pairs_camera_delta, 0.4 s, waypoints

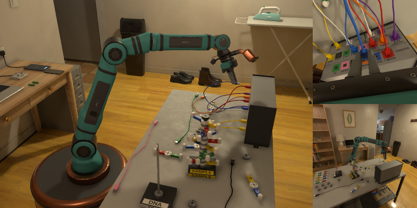R 422 -125 1581, 39 88 26, 46 -43 78, 15. Base. Camera 897, -2 -87 -49

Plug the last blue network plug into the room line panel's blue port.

position x=+53 y=+38 z=+17 rotation rx=+0.0 ry=-7.4 rz=-5.4 grip=-15 | base forward=+0 left=+0 turn_left=+0.0
